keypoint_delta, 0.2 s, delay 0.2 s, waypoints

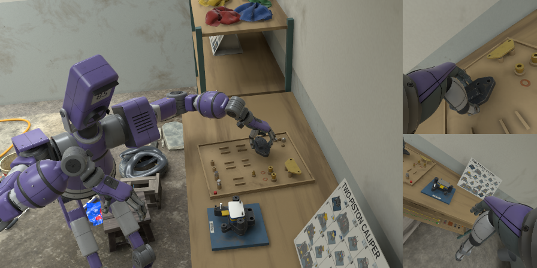R -298 925 1004, 1 100 0, 99 0 -14, 96, tips 15 -12 123, 21 106 124, 4 106 125, -13 107 122. L 174 1135 1596, 1 100 0, -99 1 -14, 54, tips 15 -11 124, 23 -80 125, 6 -80 125, -10 -42 56. Base. Camera 2014, -4 55 83, 100 7 0

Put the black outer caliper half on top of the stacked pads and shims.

R499500499 L471476403511499502484501497t502473496i499514498m500513497r500500500 B500500500
